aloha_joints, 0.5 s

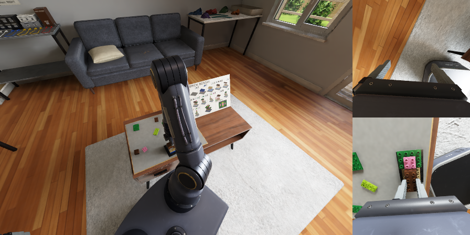R joints -7 33 -40 133 13 12 71, 294 -319 531, 0 0 -100, -94 35 0, 24. L joints 27 29 -5 97 -21 46 -17, 421 437 597, 0 0 -100, 0 -100 0, 110. Torso joints 227. Base. Head -49 50. Camera 23 -57 1244, 42 -48 -77, -75 -66 0
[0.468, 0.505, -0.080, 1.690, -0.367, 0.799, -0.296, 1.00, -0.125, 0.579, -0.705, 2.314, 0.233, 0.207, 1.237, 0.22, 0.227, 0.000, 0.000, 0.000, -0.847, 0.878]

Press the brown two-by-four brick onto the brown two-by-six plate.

[0.468, 0.505, -0.080, 1.690, -0.367, 0.799, -0.296, 1.00, -0.083, 0.592, -0.675, 2.311, 0.238, 0.185, 1.221, 0.00, 0.227, 0.000, 0.000, 0.000, -0.847, 0.878]
